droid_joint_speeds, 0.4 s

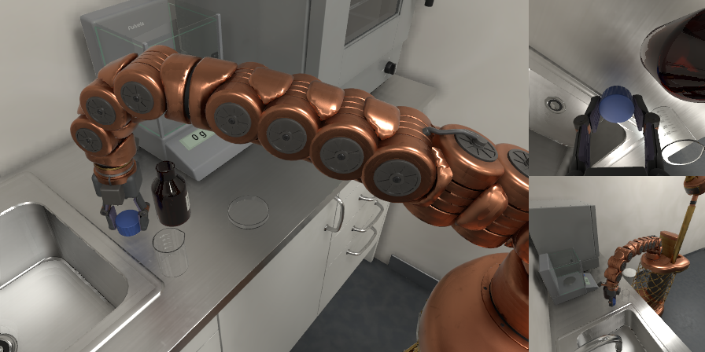R joints -30 24 4 3 -2 30 -107, 708 306 965, 4 2 -100, -76 -65 -4, 45. Torso joints 641. Camera 170 559 1558, 47 -58 -66, -77 -64 1

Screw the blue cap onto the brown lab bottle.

[0.12, -0.16, -0.09, 0.12, 0.03, -0.03, -0.61, 0.62, 0.000]
